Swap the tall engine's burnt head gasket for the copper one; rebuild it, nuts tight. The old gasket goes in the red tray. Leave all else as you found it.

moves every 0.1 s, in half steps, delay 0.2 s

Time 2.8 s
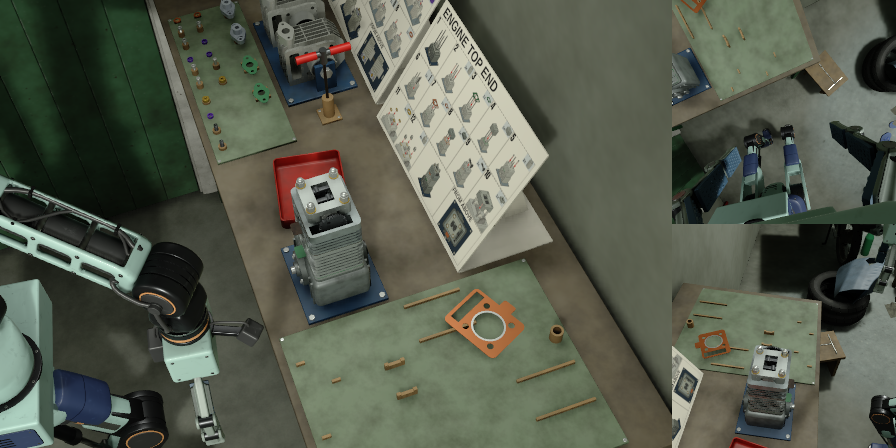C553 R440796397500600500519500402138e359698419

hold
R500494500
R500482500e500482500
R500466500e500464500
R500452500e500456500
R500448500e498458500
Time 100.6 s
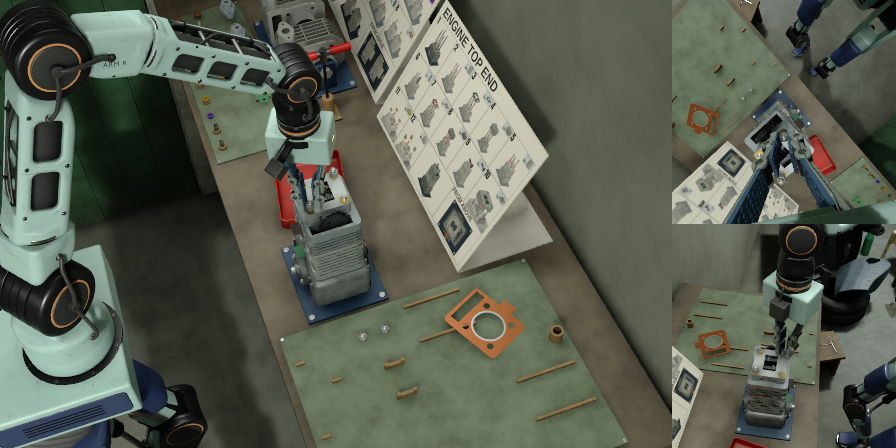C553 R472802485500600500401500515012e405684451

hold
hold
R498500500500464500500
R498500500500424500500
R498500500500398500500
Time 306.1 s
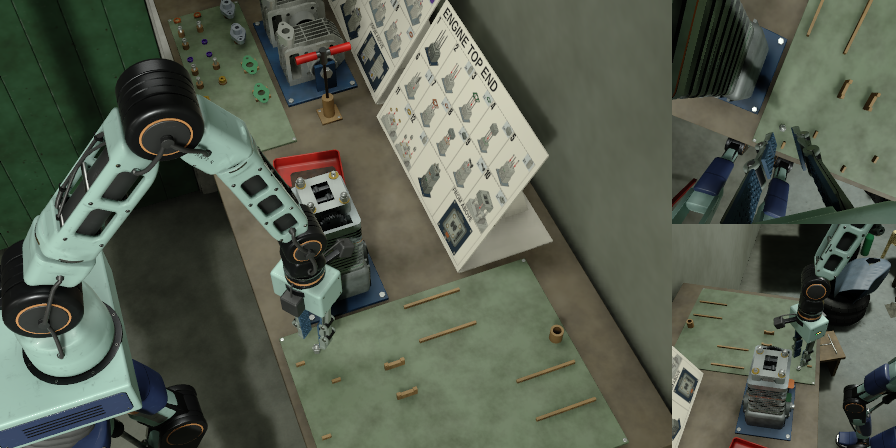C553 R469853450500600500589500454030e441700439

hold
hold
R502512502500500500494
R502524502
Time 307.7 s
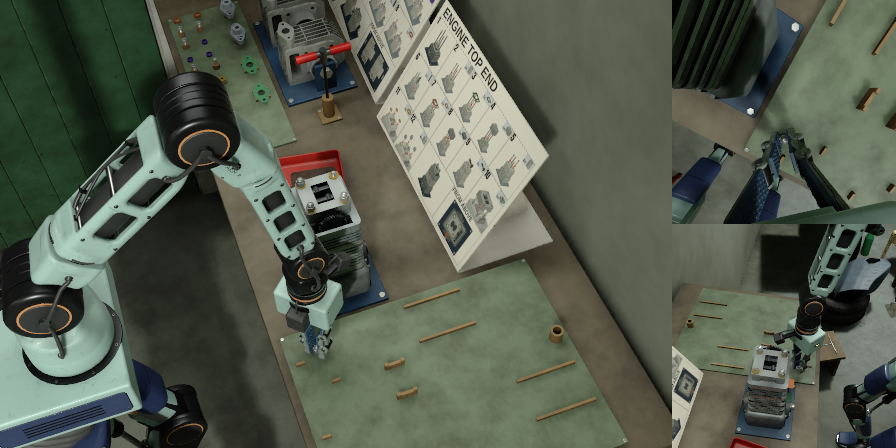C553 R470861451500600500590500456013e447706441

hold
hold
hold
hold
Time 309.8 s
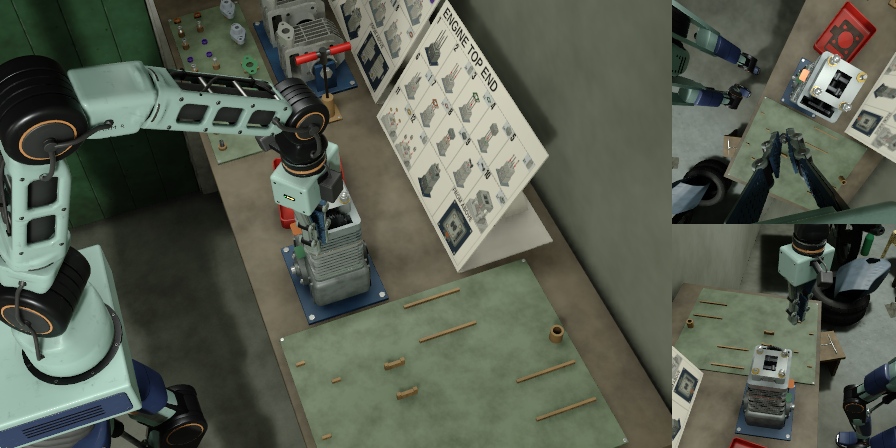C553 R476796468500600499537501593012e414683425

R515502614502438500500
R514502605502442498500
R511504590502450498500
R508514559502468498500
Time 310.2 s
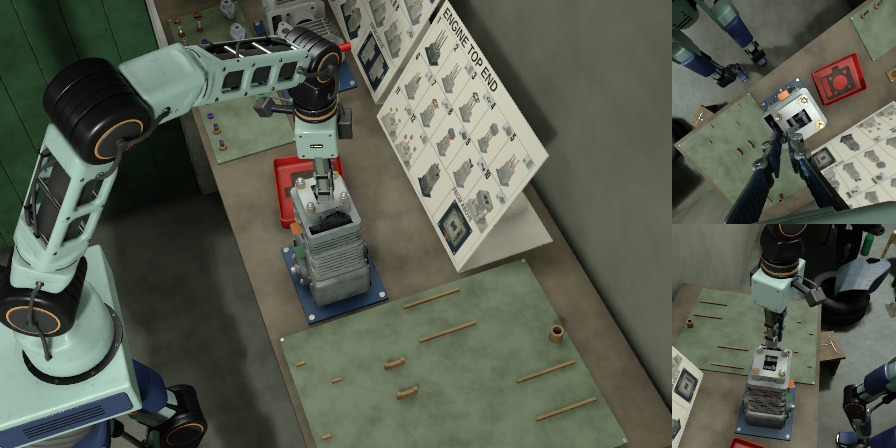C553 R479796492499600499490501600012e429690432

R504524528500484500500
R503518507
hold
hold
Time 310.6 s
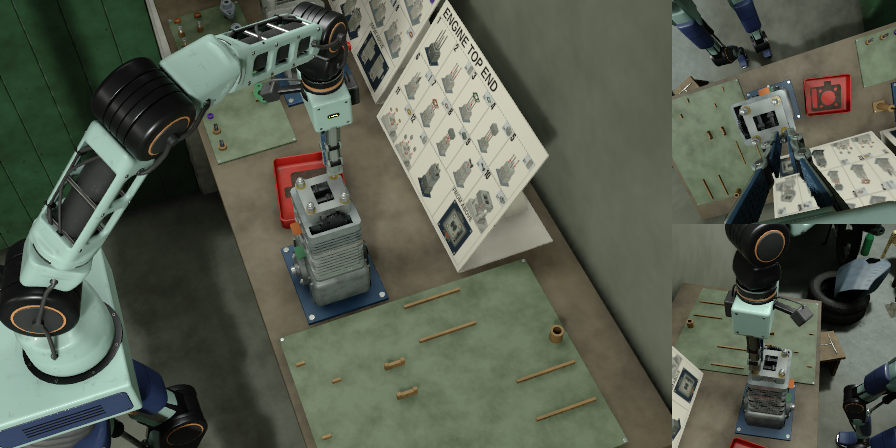C553 R481799503500600499469501595012e435695436

hold
R498506502
R498512502
R498514502
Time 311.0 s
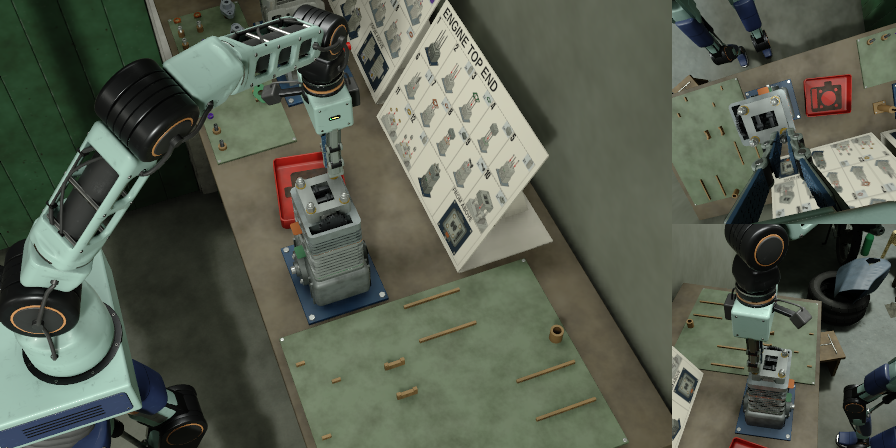C553 R481800502500600500469500595012e435695436

R500512500502508500500
R500508500502550498500
R500502500500594498500
R500502500500616500500
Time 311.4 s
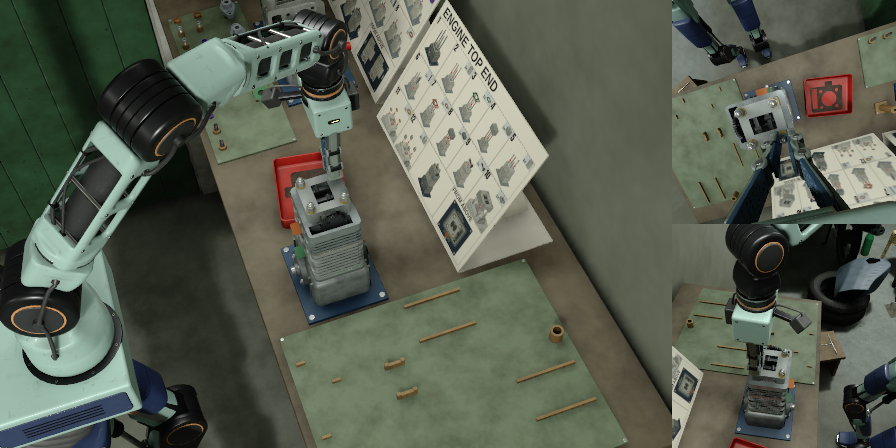C553 R480802503500600500476499597012e435695437

R500502500500620500500
R500502500500620500500
R500502500500620500500
R500502500500620500500
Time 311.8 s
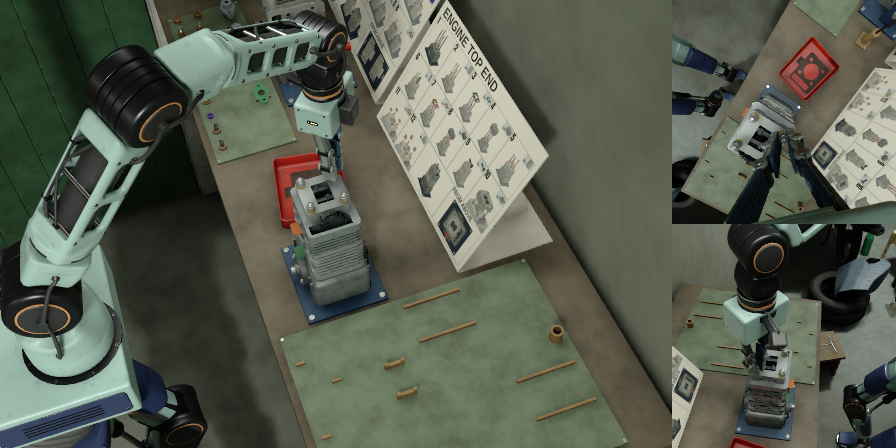C553 R480802503500600500557500582012e430693442

R498502500502622500500
R498502500502622500500
R498502500500620500500
R498502500500620500500
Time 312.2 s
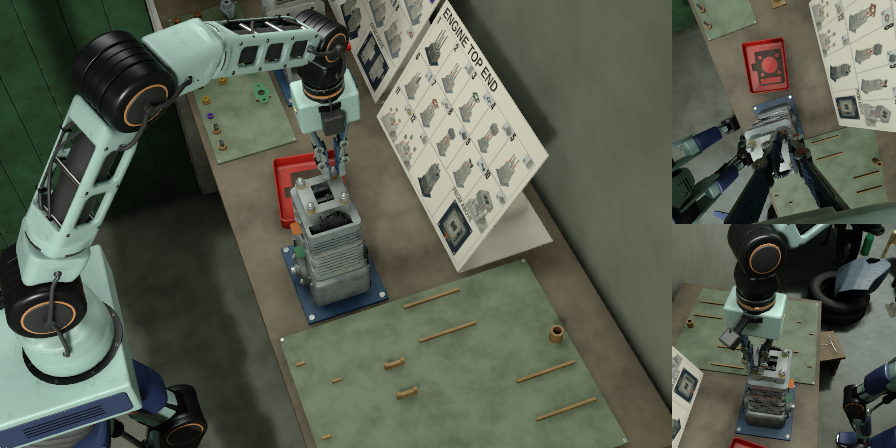C553 R480802503500600501600500506012e426691446

R498502500500620500500
R498502502500620500500
R498502502500620500500
R498502502500620500500
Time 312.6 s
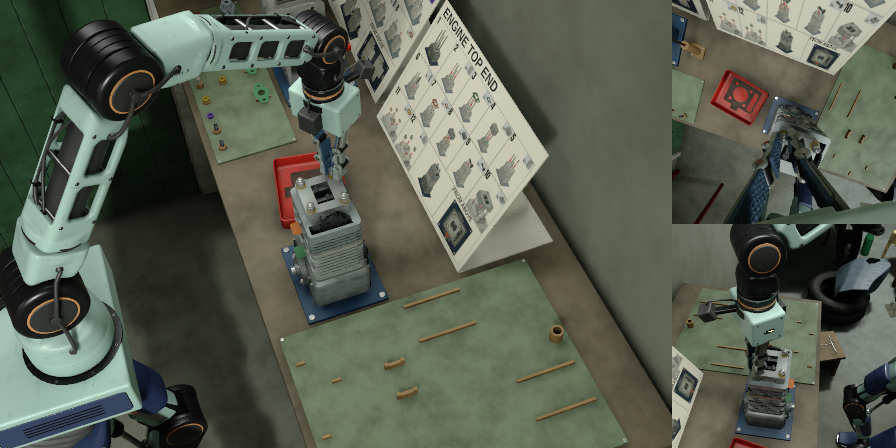C553 R481803503500600500567500426012e423691450

R498502502502620500500
R496502501502620500500
R496502501502620500500
R496502501500618500500
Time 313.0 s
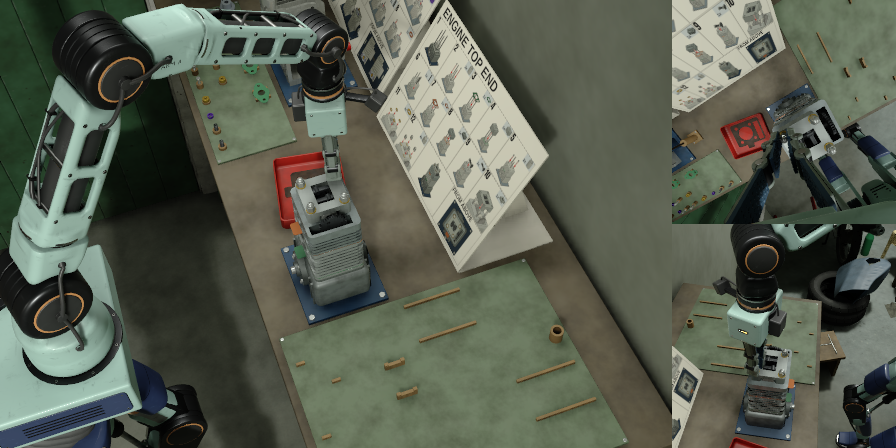C553 R481803502500600500483500402012e419690454

R496500501500620500500
R496498501502620500500
R495496503502618500500
R495492503502618502500
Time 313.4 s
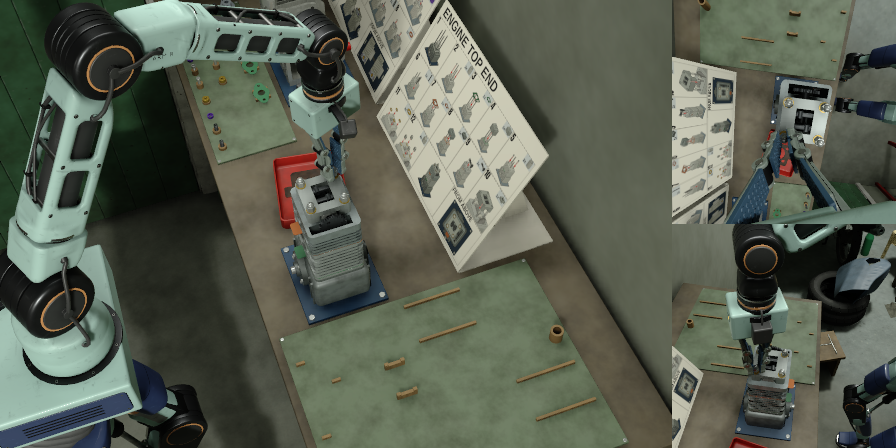C553 R481803502501600500412500452012e416691458

R497490503500612502500
R497488503500570500500
hold
hold
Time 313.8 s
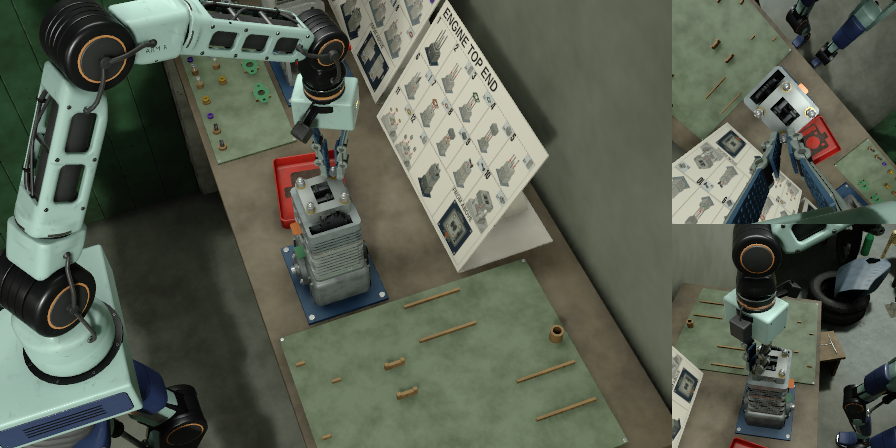C553 R481803502500600499405500532012e413691462

R497488503502500500500
hold
R497488503502498500510
R495488503500498500509
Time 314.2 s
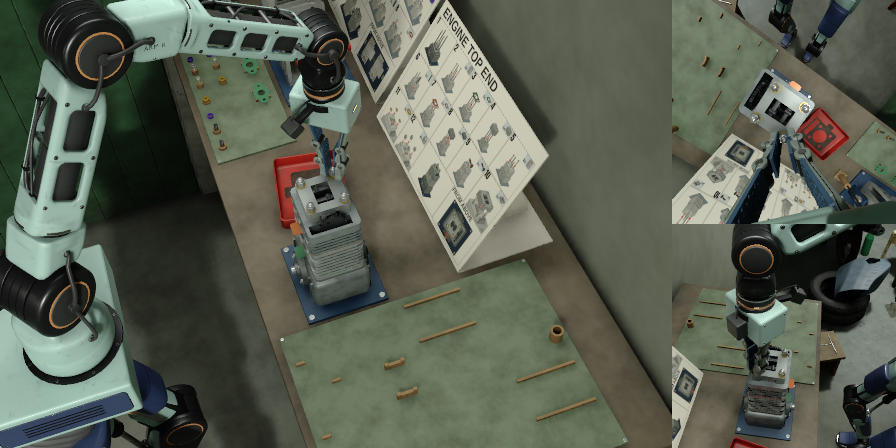C553 R481803502500600500407500537012e413691462

hold
R500498500
R502502498502490500500
R502502498502450500500
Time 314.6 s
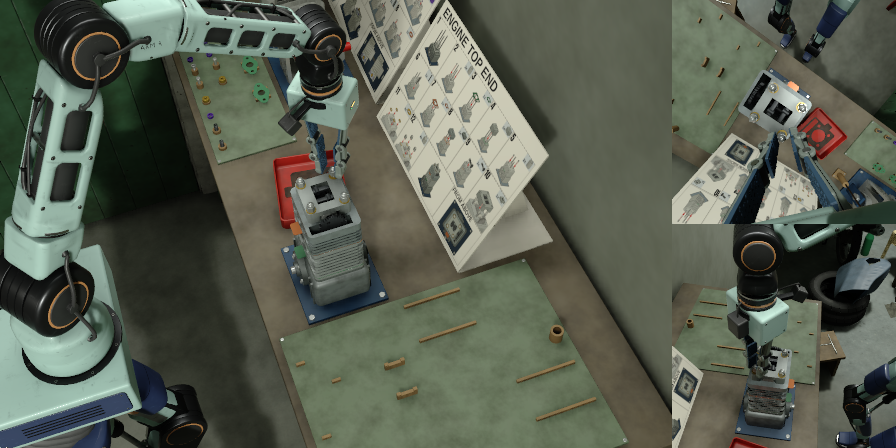C553 R480801503500600499407500537021e413691462

R500500500500406500500
R500502500498384500500
R500502500500380500500
R500500500500380500500
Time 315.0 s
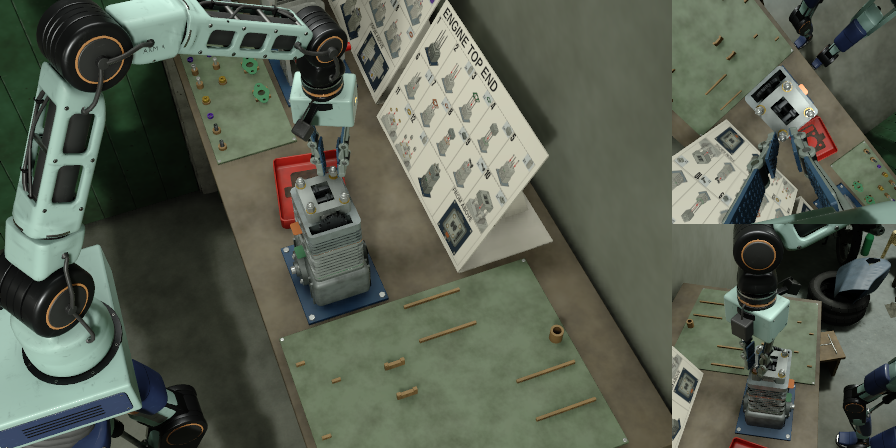C553 R480801503500600500401500490021e415691459

R500500500500380500500
R500500500500380500500
R500500498500380500500
R500500498500382500500
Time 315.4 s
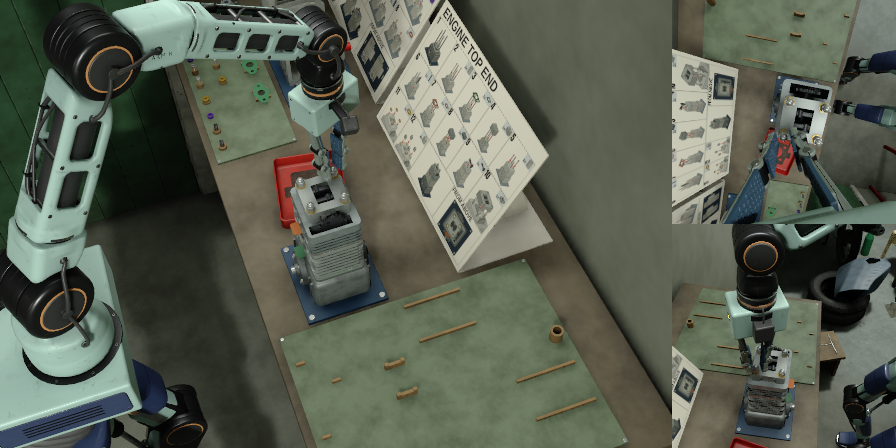C553 R480801503500600500446500416021e418690455

R500500500500380500500
R500502500500378500500
R500502500498380500500
R500500500498382500500
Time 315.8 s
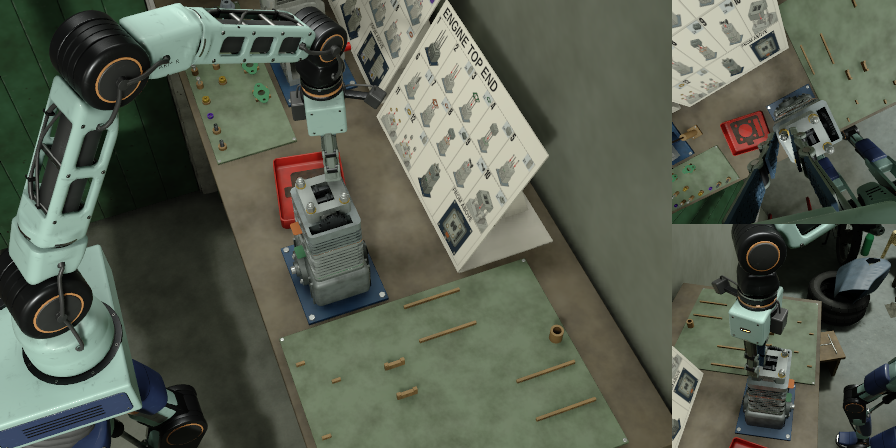C553 R480801503500600500533500406021e421690451

R502500500500380500500
R502502500500380502500
R500502500498380500500
R500500500500378500500
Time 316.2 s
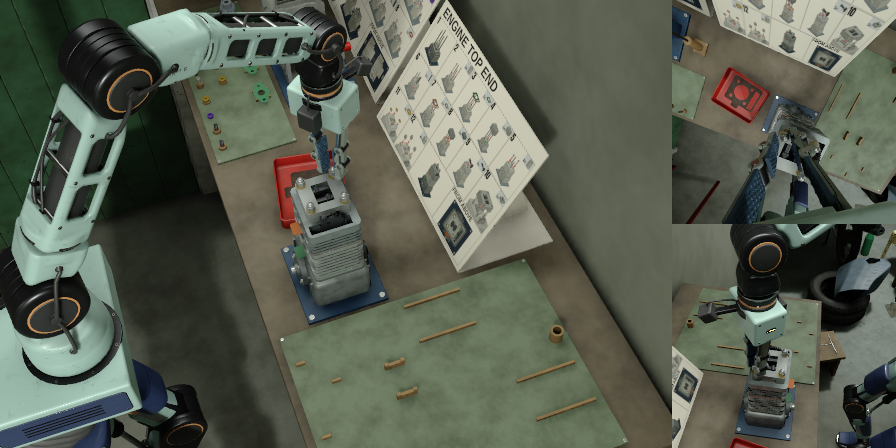C553 R480802503500600500594500466021e425691447

R500500500500380500500e524506474
R500502498498380500500
R500502500498380500500
R500500500500380502500
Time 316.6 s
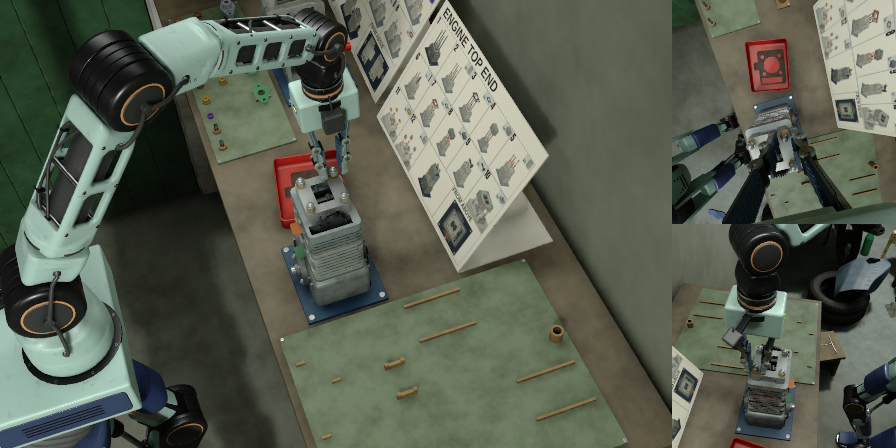C553 R480802503500600500585500553021e429692442

R500500500500382502500
R500502500500400500500
R500502500500418500479
R500500500500452500500
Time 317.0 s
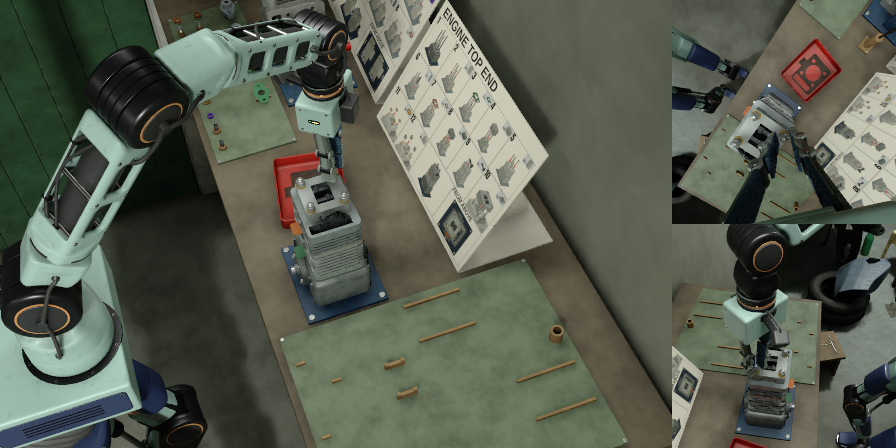C553 R480802503500600500514500599021e434694438

hold
R500500500500498500500
hold
hold
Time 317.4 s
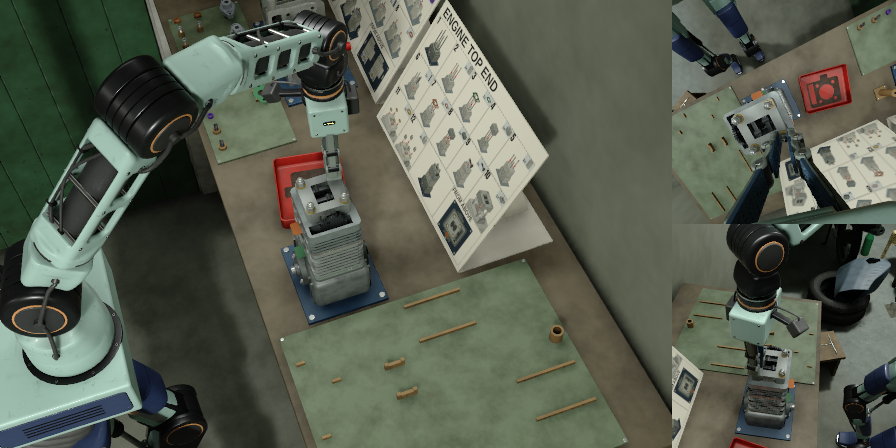C553 R480802503500600500485500599013e435695437

hold
hold
R500500500500550500500
R500500500500600500500
R500500500500618500500
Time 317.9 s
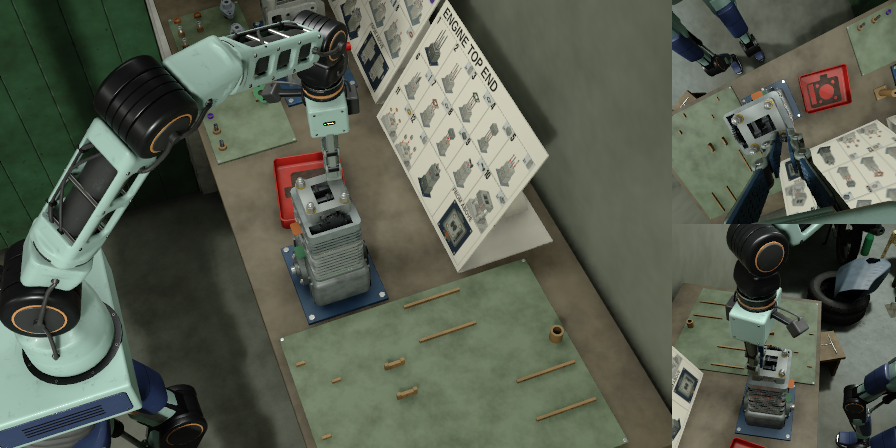C553 R480802503500600500489500599012e434694438

R500500500500618500500
R498500500500618500500
R498500500500620498500
R498500500500620498500
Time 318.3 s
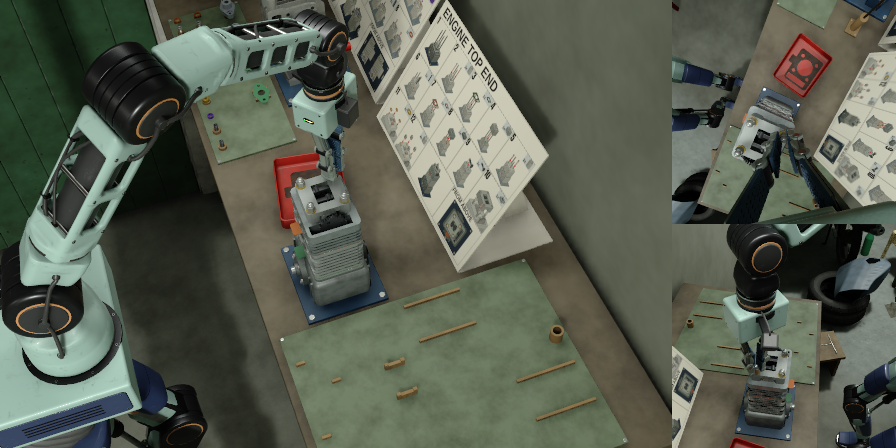C553 R480802503500600500570500572012e429692443

R498500500500622500500
R498500500502618500500
R498500500502618500500
R498500500500620500500
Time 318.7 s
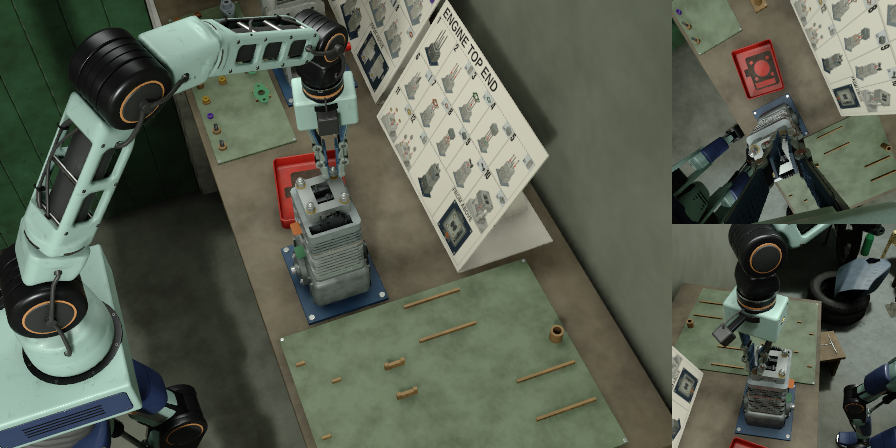C553 R480802503500600500600500490012e425691447

R498500502500618500500
R498500502500618500500
R498500502500620500500
R498500502502620500500
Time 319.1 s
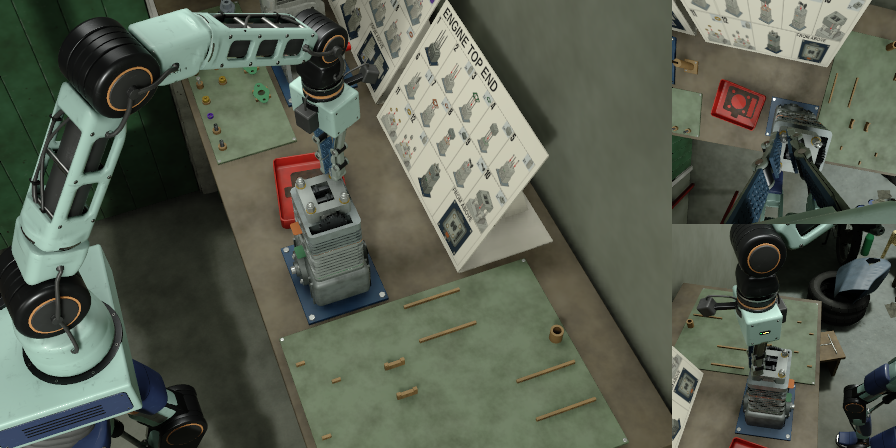C553 R481802503500600500554500416012e422691451

R498500502502620500500
R498500502502618500500
R496500501500620500500
R496500501500620500500
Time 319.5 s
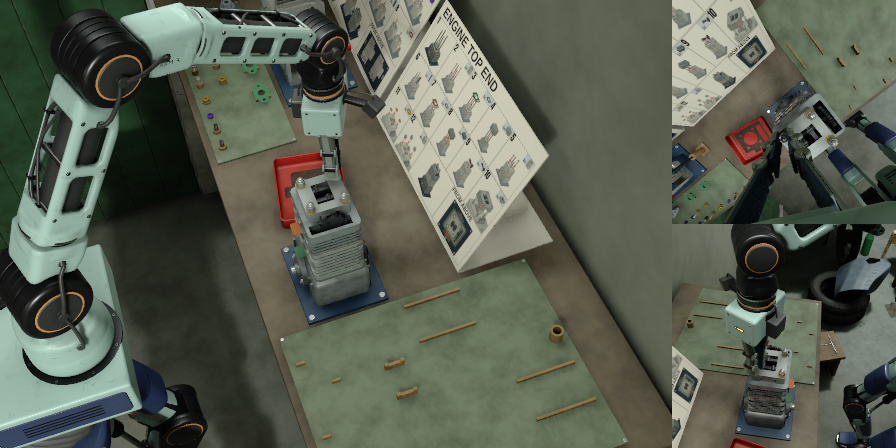C553 R481802502500600500468500405012e419690455

R496500501502620500500
R496500501502620500500
R495500503500616500500
R497500503500602502500
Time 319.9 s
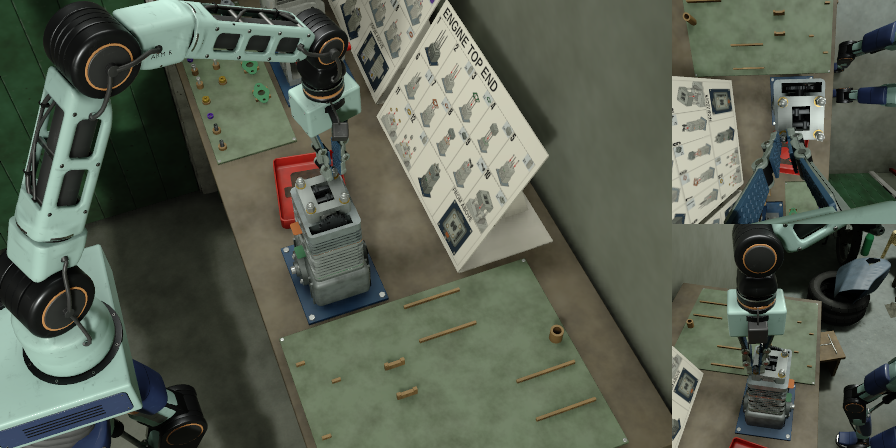C553 R481802502500600500406500466012e415691459

R497500503500580502510
R495500503500546500509
hold
R500500498
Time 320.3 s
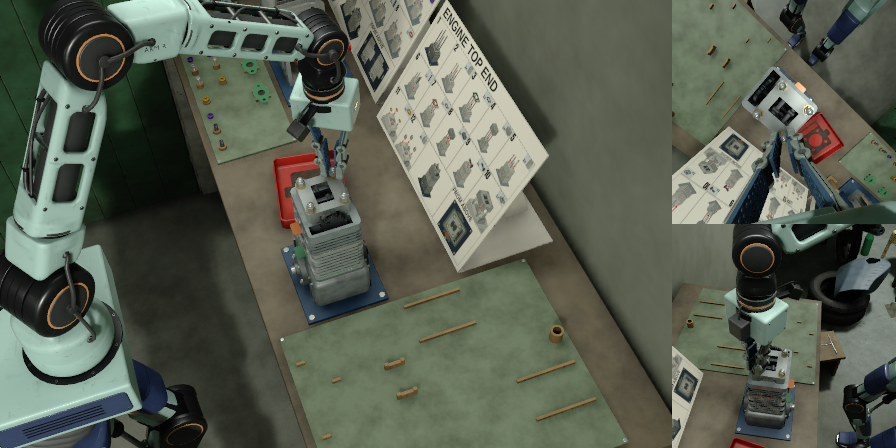C553 R480802503500600500406500534017e413691462

hold
hold
hold
R500500500500450500500
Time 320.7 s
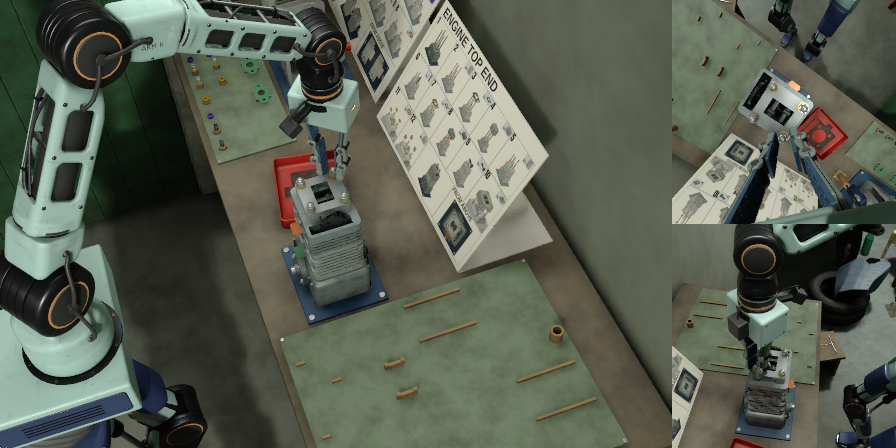C553 R480802503500600500407500536021e413691462

R500500500500400500500
R500500500500382500500
R500500500500380500500
R500500500500380500500
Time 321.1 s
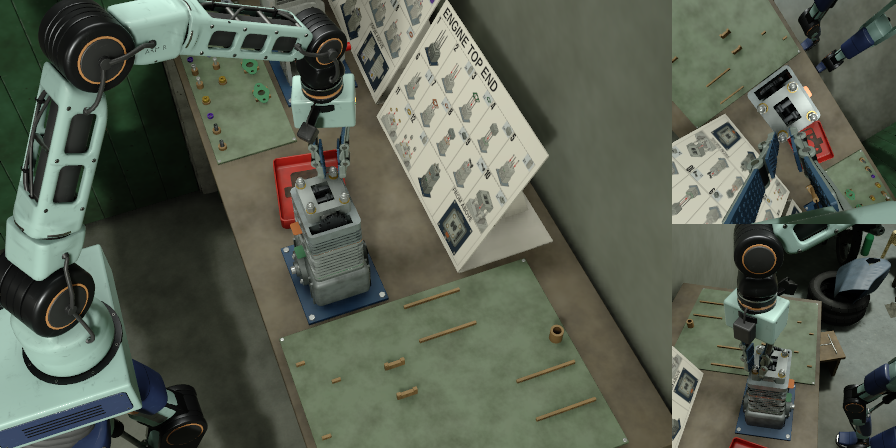C553 R480802503500600500402500479021e415691459

R502500500500378500500
R502500500500378500500
R500500500500378500500
R500500498500380500500
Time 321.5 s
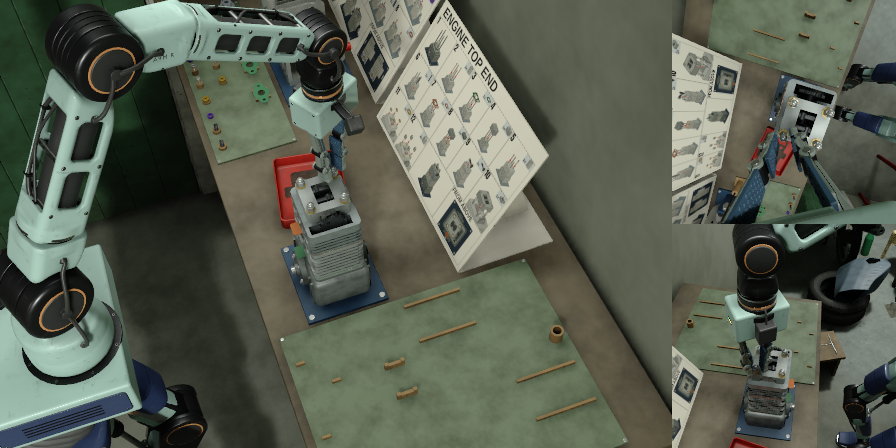C553 R480802503500600500456500410021e419690455

R500500498498382500500
R500500500498380500500
R500500502500382500500
R500500500500382500500
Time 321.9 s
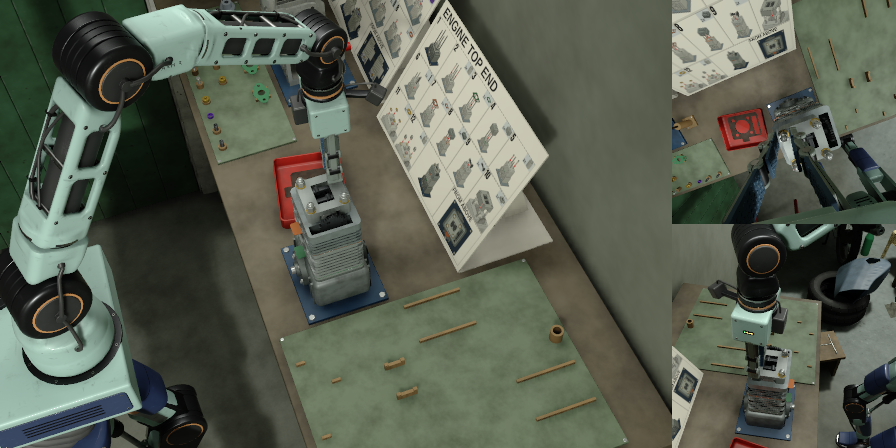C553 R480802503500600500543500410021e422690451

R500500498500380500500
R500500500498380500500
R500500500498380500500
R500500500498382502500
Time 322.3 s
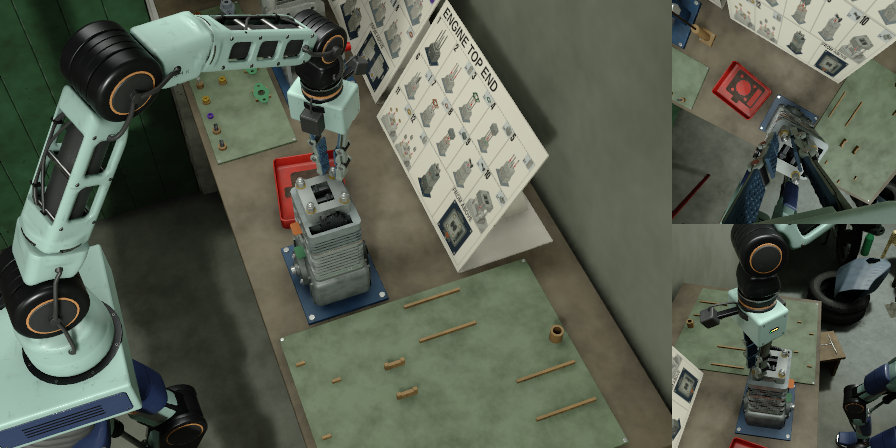C553 R480802503500600500597500478021e425691447

R502500498500380502500
R502500500500380500500
R500500500500380500500
R498502500498382500500
